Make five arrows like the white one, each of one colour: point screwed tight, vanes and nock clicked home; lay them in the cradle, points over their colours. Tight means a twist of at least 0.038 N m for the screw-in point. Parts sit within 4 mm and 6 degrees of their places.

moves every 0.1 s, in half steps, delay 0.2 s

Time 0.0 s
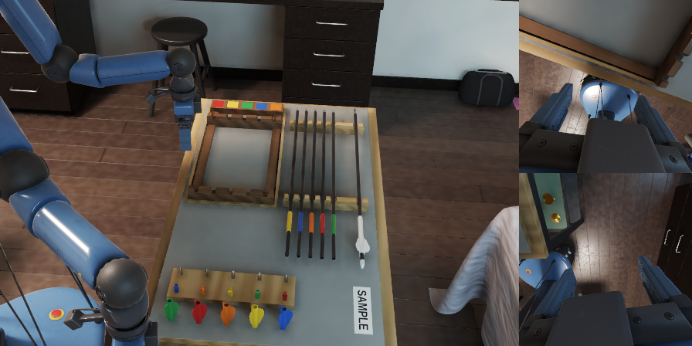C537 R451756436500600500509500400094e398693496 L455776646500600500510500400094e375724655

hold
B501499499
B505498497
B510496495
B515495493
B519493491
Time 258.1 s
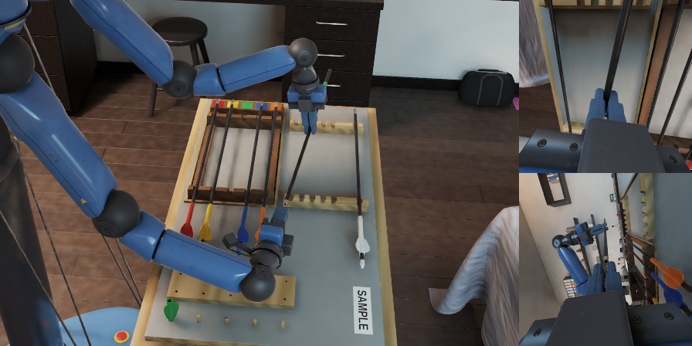C537 R518765558525500597500600500007e432733518 L540768644514599496404515524008e453726640

R500500502499500494500
R500500504499498488500
R503500508496498482500
R503500510493500479500
R501500508493500477500
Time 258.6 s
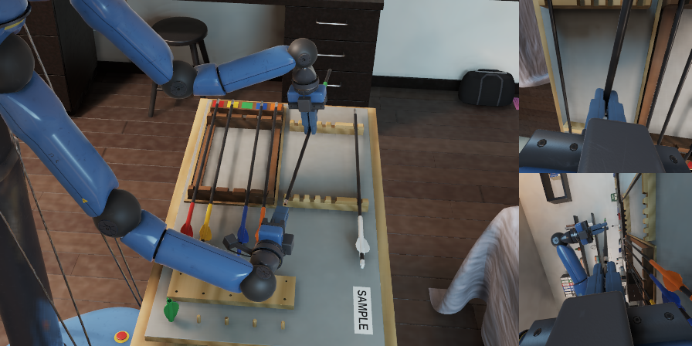C537 R518765559524500597506600499007e433733518 L540768644514599497404515524008e453726640

R501500508495500472500
R503498510494500468500
R501500510492500467500
R501500508492500467500
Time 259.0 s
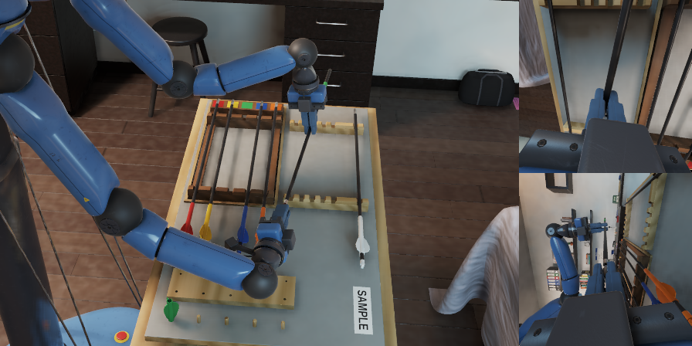C537 R519765560524500597523597495007e433733519 L540768644514599496404515524008e453726640

R501500508492500467500
R501498508493500475500
R501498508496500484500
R501500506499500492500
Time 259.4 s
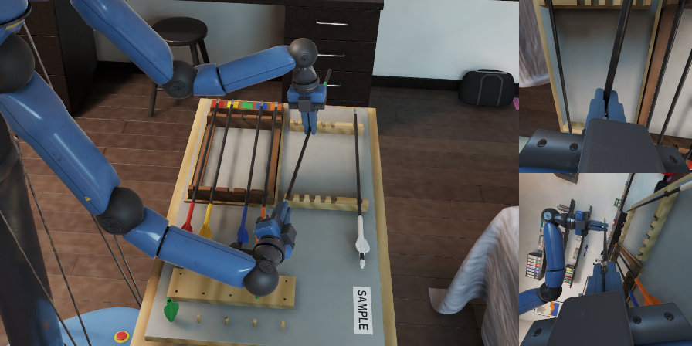C537 R519765563524500597549586488007e434733519 L540768644514599497404515524008e453726640

R501500506500500504500
R500500504509500545500
R498500504520500586500
R498500502524500604500
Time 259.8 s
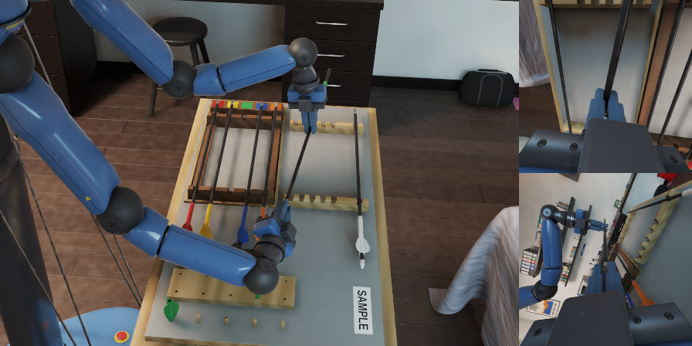C537 R520765563524500597548587488007e434733520 L540768645515599497404515523008e453726640

R498500500525500608500
R498498498525500608500
R498498498525500608500
R500500496527500608500
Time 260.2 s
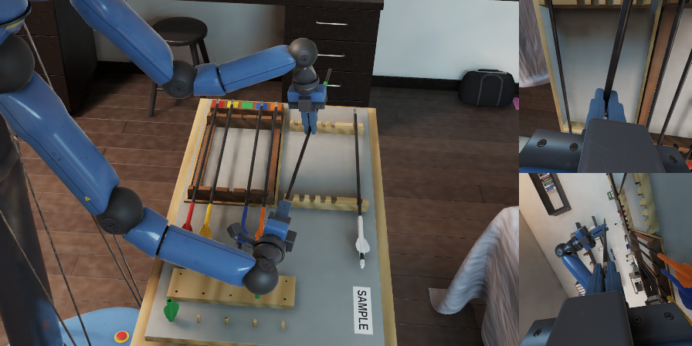C537 R519765563524500597483598504007e433733520 L540768644514599497404515524008e453726640

R500500496526500606500
R500498496524500606500
R498498498524500606500
R498500498524500606500
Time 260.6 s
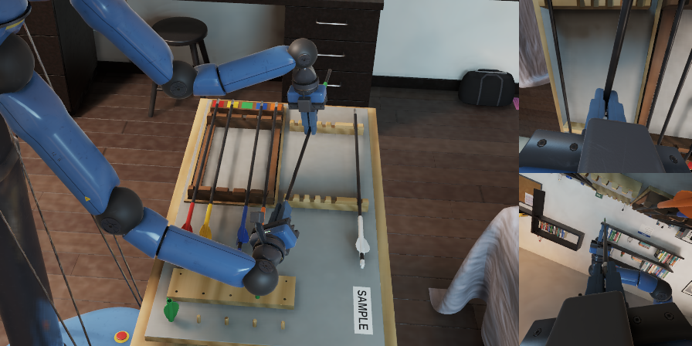C537 R519765563524500597417553520007e433733520 L540768644514599496404515524008e453726640

R500500498524500606500
R500498498524500606500
R500498498527500608500
R498500498527500608500
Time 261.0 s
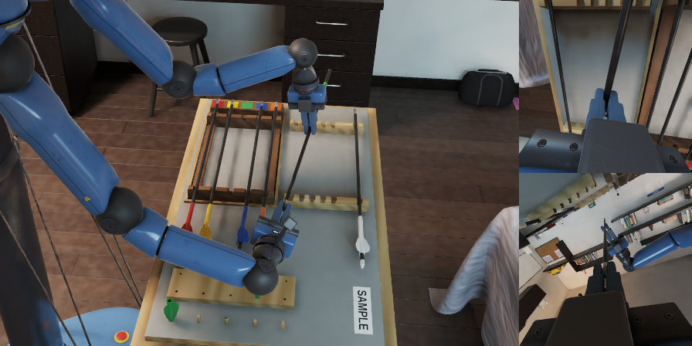C537 R519765563524500597410463522007e433733520 L540768644514599496404515523008e453726640

R498500498524500606500
R500500498524500606500
R500500498524500598500
R500498498513500561500
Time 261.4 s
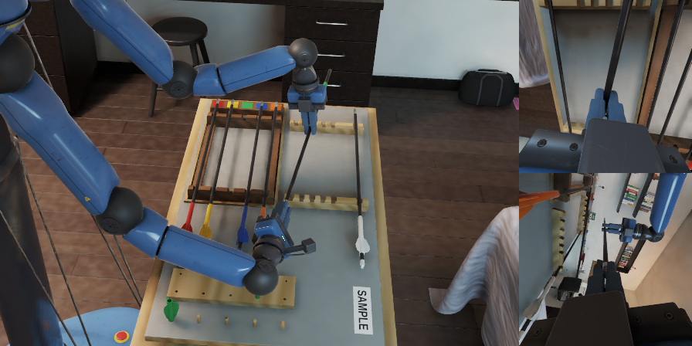C537 R519765563524500597467406508007e433733520 L540768644514599496404515524008e453726640

R498498498505500522500
R498500498
hold
R500500498500500500512
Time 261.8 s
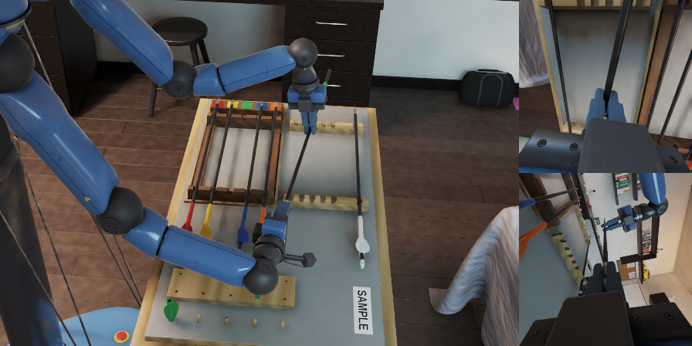C537 R519765563524500597503400499007e433733520 L540768644514599496404515524008e453726640

hold
hold
hold
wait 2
R498500500497500492500
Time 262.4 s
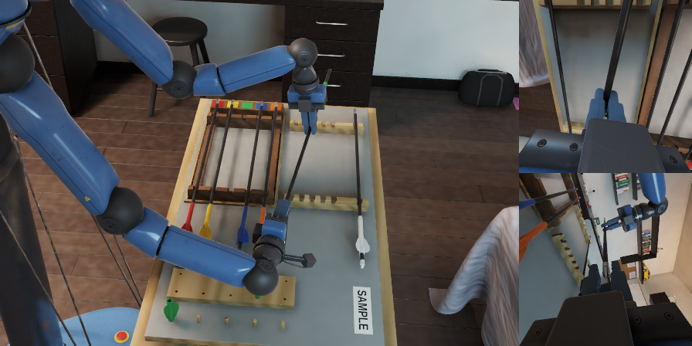C537 R519765563524500597504400499019e433733520 L540768644515599497404515523008e453726640

R500500500489500455500
R500498500480500414500
R500498500478500398500
R498500500476500394500
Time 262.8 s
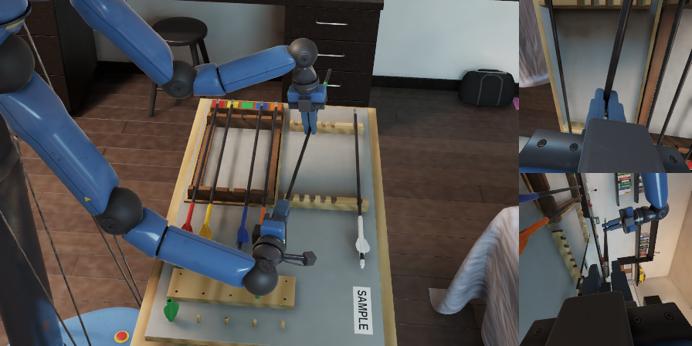C537 R519765563524500597489401503019e433733520 L540768644515599497404515524008e453726640

R500498500476500394500
R500500500476500394500
R500498500476500394500
R498500500476500396500
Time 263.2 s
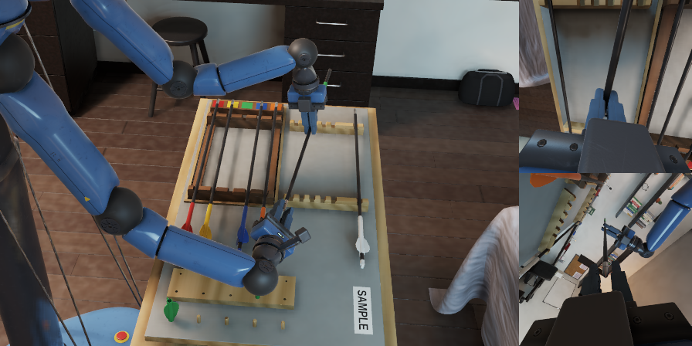C537 R519765563524500597422440519019e433733520 L540768644515599497404515524008e453726640

R498500500476500396500
R500500502476500394500
R500498502476500394500
R500498500476500394500
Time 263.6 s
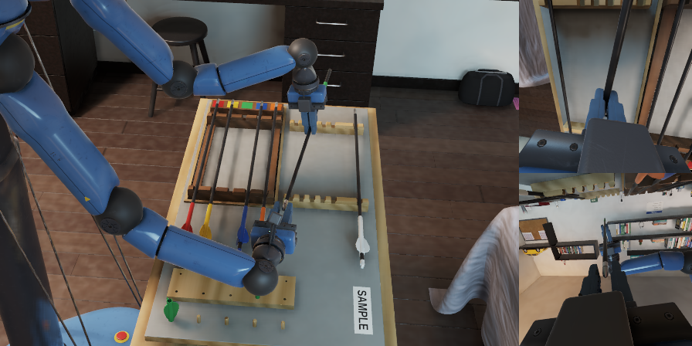C537 R519765563524500597405518524019e433733520 L540768644515599497404515524008e453726640

R500500500476500394500
R500500500476500394500
R498500500476500394500
R498498500476500396500
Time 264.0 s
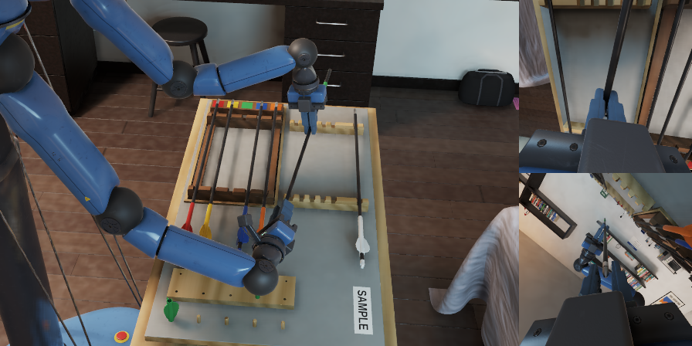C537 R519765563524500597449585513019e433733520 L540768644515599497404515524008e453726640

R500498500476500396500
R500500500476500394500
R500500500476500394500
R500500500476500394500
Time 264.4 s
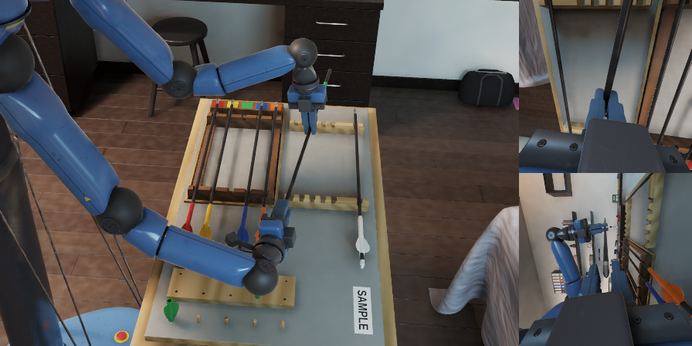C537 R519765563524500597516599496019e433733520 L540768644515599497404515524008e453726640

R500498500476500394500
R498498502476502394500
R498500502476502396500
R498500500476500396500
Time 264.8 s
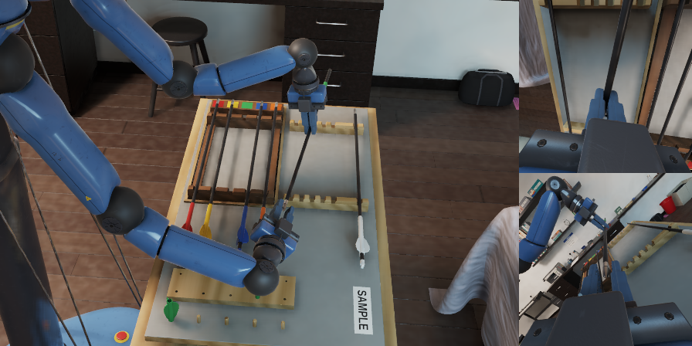C537 R519765563524500597587545479019e434732520 L540768644515599497404515524008e453726640

R500498500474500394500
R500500500474500394481
R500500500476500394500
R500498500478500402500
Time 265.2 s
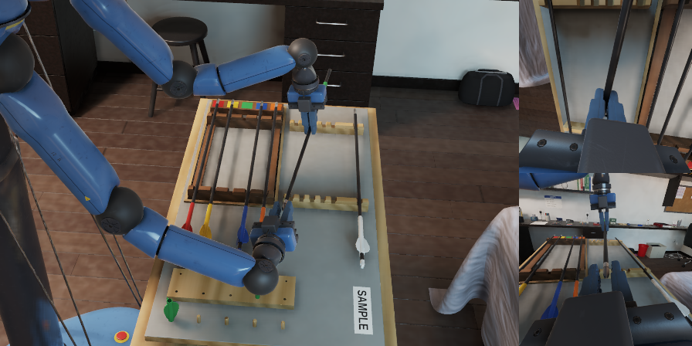C537 R519765563524500597591465478019e433733520 L540768644515599497404515524008e453726640

R500500500487500439500
R500500500496500486500
R500500500509500543500
R498500500520500586500 L500500500500502500500
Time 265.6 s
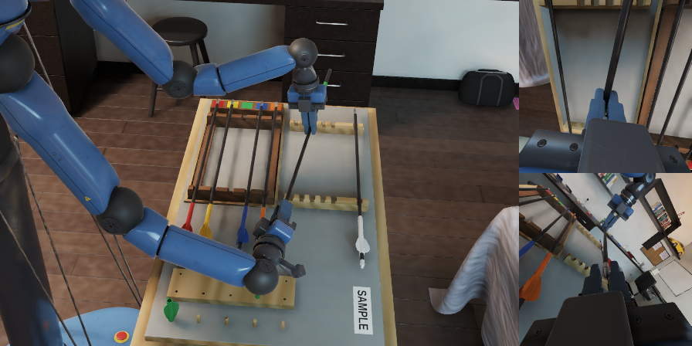C537 R519765563524500597552415487016e434733520 L540768644515599497404515524008e453726640

R498500500524500602500
R500498500524500606500
R500498500524500606500
R500500500524500606500
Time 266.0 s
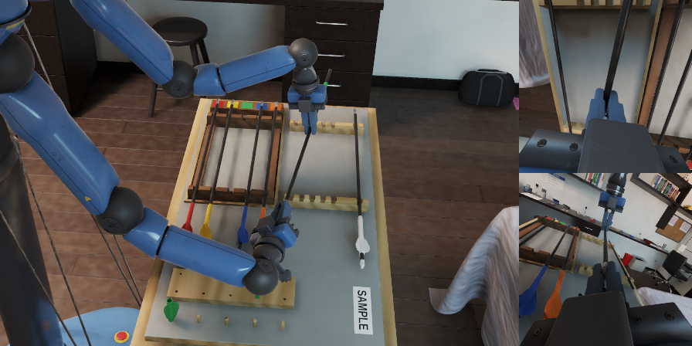C537 R519765563524500597585452479008e433733520 L540768644514599497404515524008e453726640

R500500500524500606500
R500498500524500606500
R500498500525500608500
R498500500524500606500
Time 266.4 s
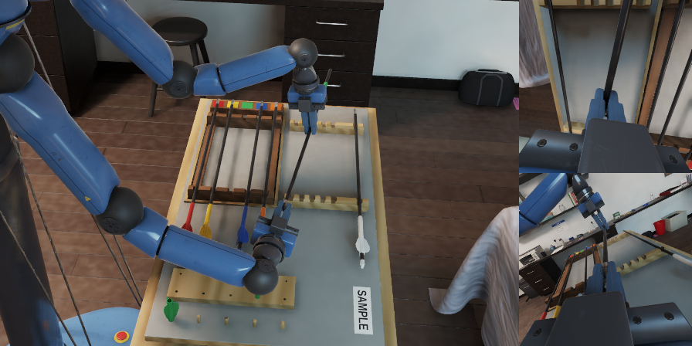C537 R519765563524500597592533477008e433733520 L540768644515599497404515524008e453726640

R500500500524500606500
R500500500524500606500
R500498500524500606500
R498498500524500606500
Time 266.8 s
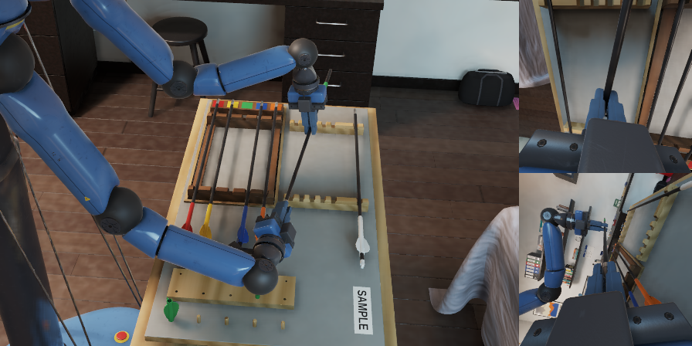C537 R519765563524500597538592491008e433733520 L540768644514599497404515524008e453726640

R500500500527500608500
R500500500526500606500
R500498500524500606500
R498498500524500606500
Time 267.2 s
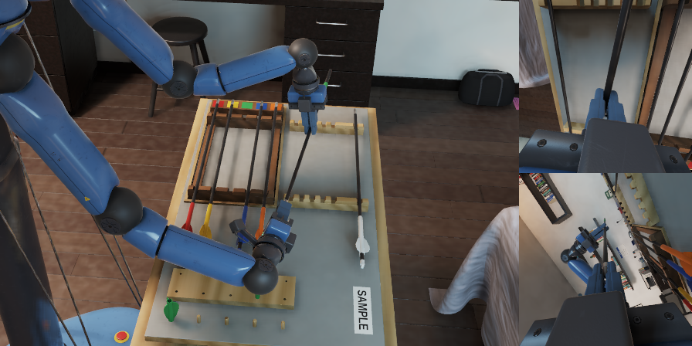C537 R519765563524500597468594508008e433733520 L540768644514599496404515524008e453726640

R498500500524500606500
R500500500524500606500
R500498500526500606500
R500498500526500606500
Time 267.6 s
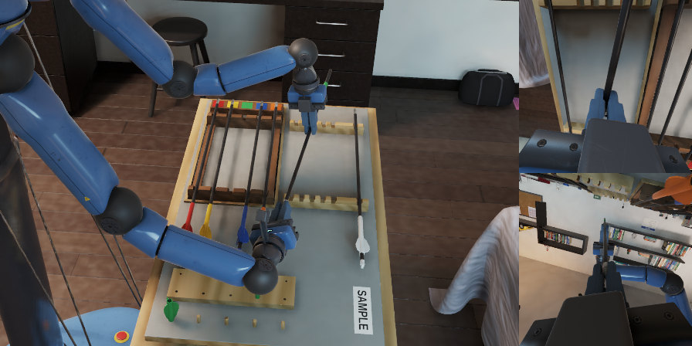C537 R519765563524500597407529523008e433733520 L540768644514599496404515524008e453726640

R500500500525500608500
R500498500524500606500
R500498500524500606500
R498500500524500606500
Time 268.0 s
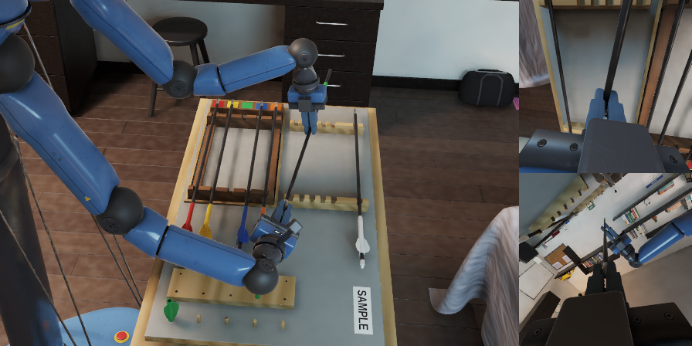C537 R519765563524500597417449521008e433733520 L540768644514599496404515524008e453726640

R498500500524500606500
R500500500524500600511
R500498500515500561500
R500498500505500522500
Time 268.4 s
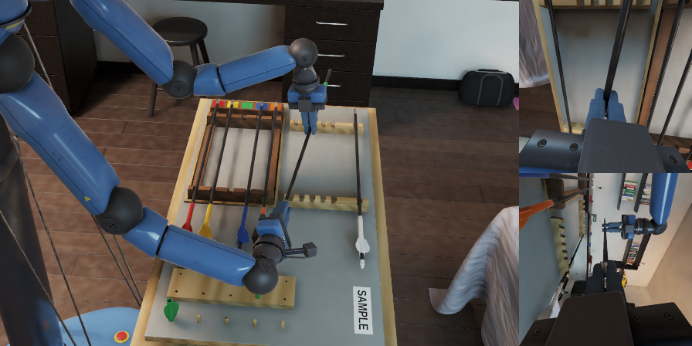C537 R519765563524500597471405507008e433733520 L540768644514599496404515524008e453726640

hold
hold
hold
R500500500491500457500
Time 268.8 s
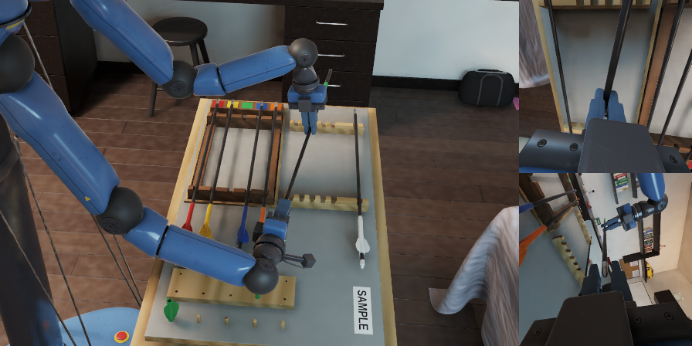C537 R519765563524500597509400498019e433733520 L540768644514599496404515524008e453726640

R500500500480500416500
R498500500476500402500
R498500500476500400500
R500498500478500400500
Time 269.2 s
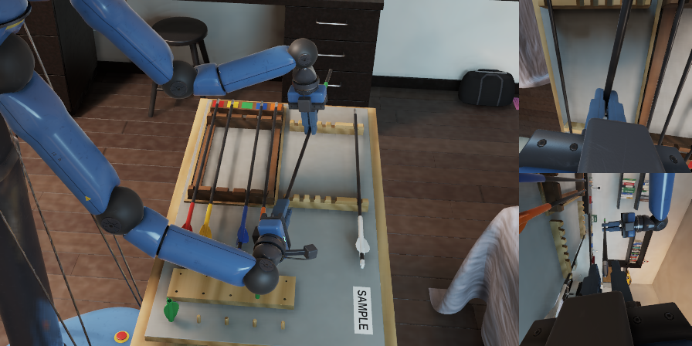C537 R519765563524500597468406508019e433733520 L540768644514599497404515524008e453726640

R500498500478500400500
R500500500476500402500
R498500500476500402500
R498500500476500400500
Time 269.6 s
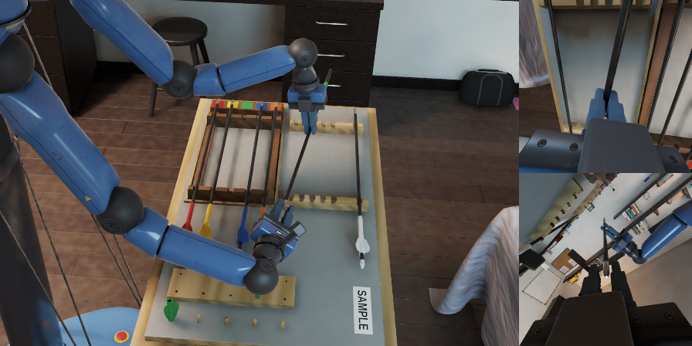C537 R519765563524500597413456521019e433733520 L540768644514599497404515524008e453726640

R500498500476500400500
R500498500478500402500
R500500500478500402500
R500500500476500400500
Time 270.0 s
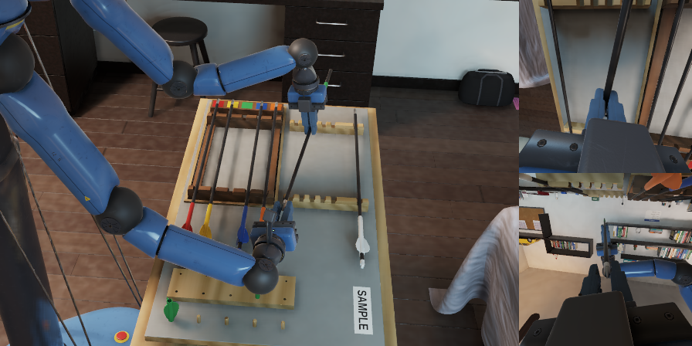C537 R519765563524500597408532523019e433733520 L540768644514599497404515524008e453726640

R500498500476500400500
R498500500476500402500
R498500500476500402500
R500500500476500400500
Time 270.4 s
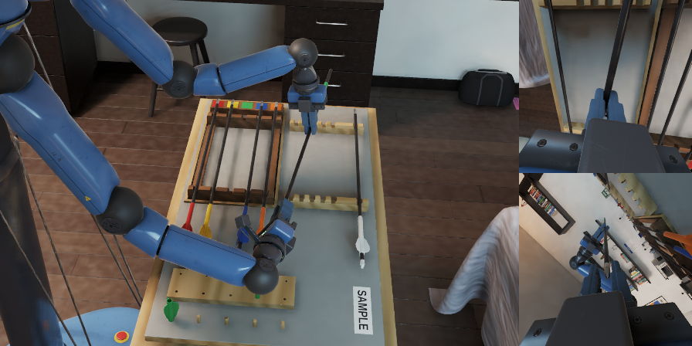C537 R519765563524500597456589511019e433733520 L540768644514599497404515524008e453726640

R500498500476500400500
R500498500478500400500
R500500500478500402500
R500500500476500402500
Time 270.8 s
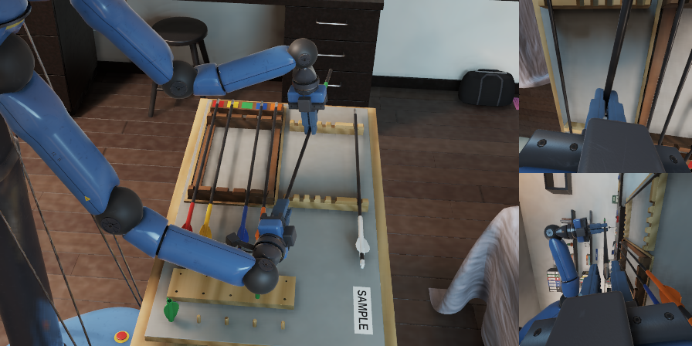C537 R519765564524500597530595492019e433733520 L540768644514599497404515524008e453726640

R498500500476500400500
R498498500476500400500
R500498500476500400500
R500500500476500402500
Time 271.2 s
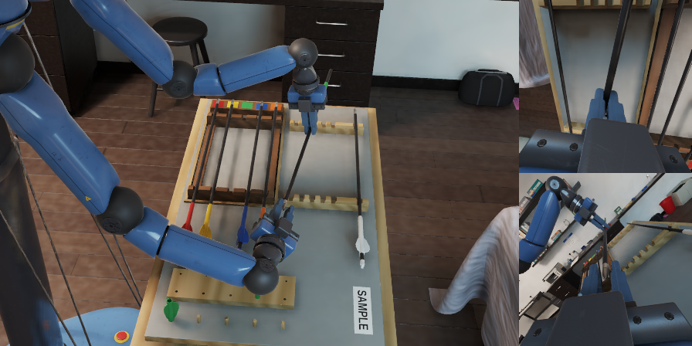C537 R519765564524500597582554480019e434733520 L540768644514599497404515524008e453726640

R500500500476500402500
R498500500478500400500
R498500500478500400481
R500500500476500402500
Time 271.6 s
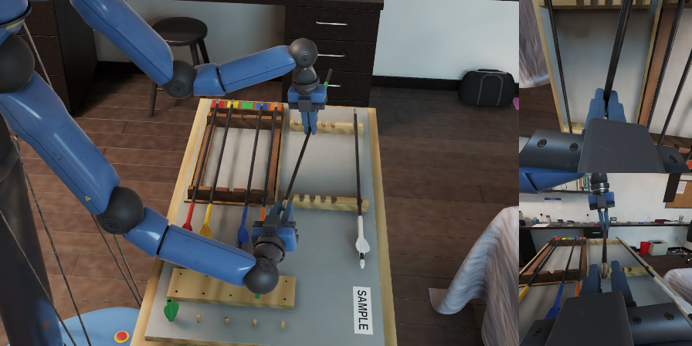C537 R519765564524500597593470477019e433733520 L540768644514599497404515524008e453726640

R500498500477502408500
R500498500487500443500
R500500500499500488500
R500498500511500541500
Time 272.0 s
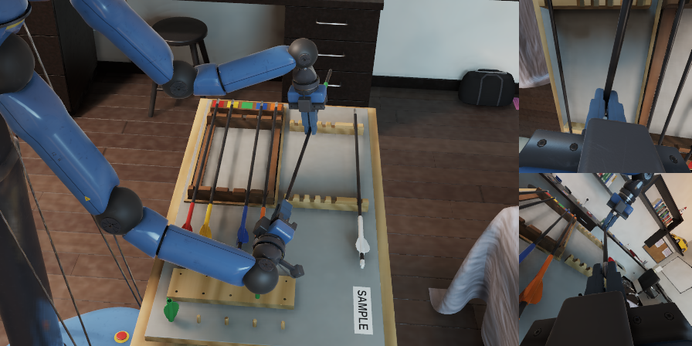C537 R519765564524500597555418487009e433733520 L540768644514599496404515524008e453726640

R498500500520500586500
R500498500524500604500
R500498500524500606500
R500498500524500606500
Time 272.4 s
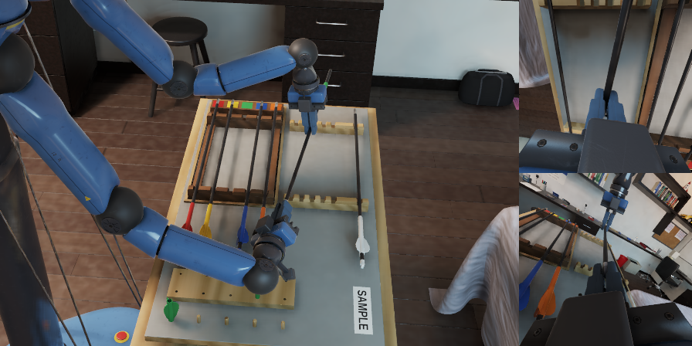C537 R519765564524500597574435482008e433733520 L540768644514599496404515524008e453726640

R500500500524500606500
R500500500524500606500
R500498500524500606500
R498500500524500606500
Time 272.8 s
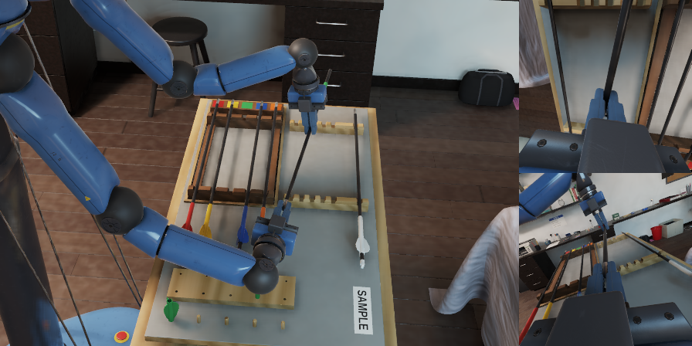C537 R519765564524500597594523477008e433733520 L540768644514599496404515524008e453726640

R498500500524500606500
R500500500524500606500
R500498500524500606500
R500498500524500606500
